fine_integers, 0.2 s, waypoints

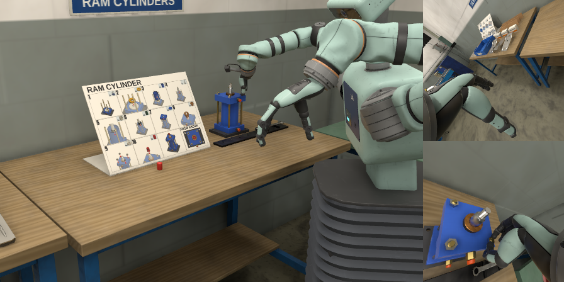R 425 -533 156, 0 1 -100, 2 -100 -1, 3, tips 15 28 90, 16 49 91, 6 37 59. L 328 436 309, 0 0 -100, -94 -35 0, 81, tips 13 10 103, 18 -89 104, 3 -90 105. Base. Camera 399 1237 576, 8 -94 -33, -100 -9 1
42455,-53290,15551,-31318,-271,-77,264,1534,2761,9012,1575,4891,9129,559,3680,5947,32796,43571,30891,-25756,17923,-9,8060,1270,1032,10331,1781,-8904,10426,343,-8953,10525,0,0,0

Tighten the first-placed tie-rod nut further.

42584,-53098,15537,-30377,7924,-20,0,1501,3542,8631,1627,4059,8755,562,3683,5555,32799,43628,30844,-25716,18056,11,8060,1269,1032,10331,1783,-8904,10426,343,-8953,10525,15,-9,2
